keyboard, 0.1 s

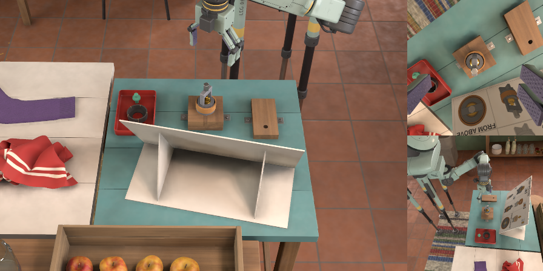R 40 989 1109, 0 100 0, 84 0 -54, 110. Camera 1225, 1 77 64, 100 -1 0

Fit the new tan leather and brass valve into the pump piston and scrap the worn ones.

-
